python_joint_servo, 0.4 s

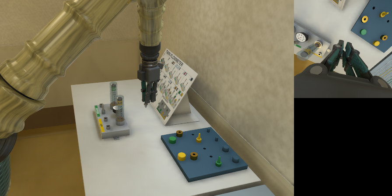R joints 139 21 24 105 -43 -49 57, 739 -183 210, 1 -1 -100, -32 -95 1, 9. Torso joints 691. Base. Camera -102 -822 743, 71 54 -45, 62 -78 3
arm.servo_j([2.421, 0.358, 0.417, 1.826, -0.759, -0.851, 0.987])
arm.gripper.move(0.009)
torso.move(0.691)
base.move(0.000, 0.000, 0.000)

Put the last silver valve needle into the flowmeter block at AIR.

arm.servo_j([2.426, 0.272, 0.541, 1.824, -0.716, -0.898, 0.948])
arm.gripper.move(0.007)
